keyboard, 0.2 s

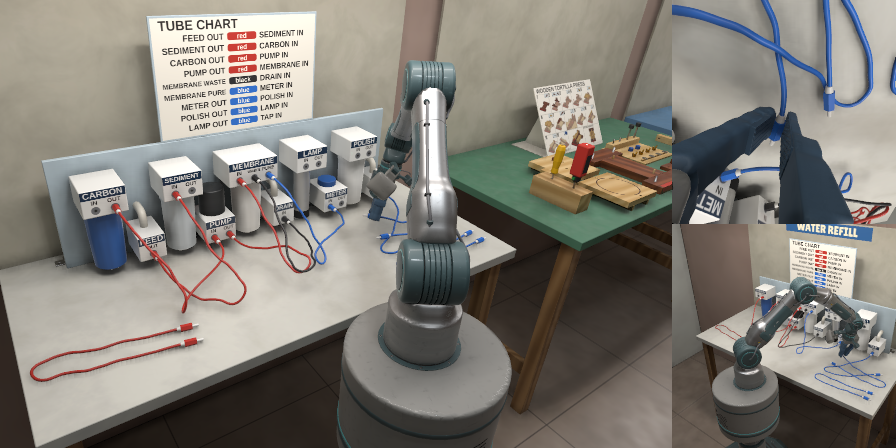R 160 738 1384, -21 97 -14, -2 -14 -99, 12. Base. Camera 796, 3 49 87, 100 -6 0

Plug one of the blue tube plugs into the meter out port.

> a14 r3 w1 i4 e13 l1 x10
